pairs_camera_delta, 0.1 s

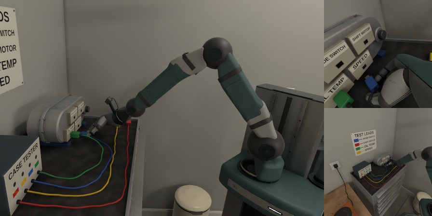R -303 103 914, -76 62 -19, -32 -10 94, 20, tips 15 22 124, 16 71 125, 7 43 74. Base. Camera 448, 9 -94 -33

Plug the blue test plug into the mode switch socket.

position x=-5 y=+4 z=+4 rotation rx=+5.6 ry=-3.2 rz=+4.1 grip=-2 thumb thumb_x=+0 thumb_y=+3 thumb_z=+0 index index_x=+0 index_y=-3 index_z=+0 middle middle_x=+0 middle_y=+0 middle_z=-1 | base forward=+0 left=+0 turn_left=+0.0
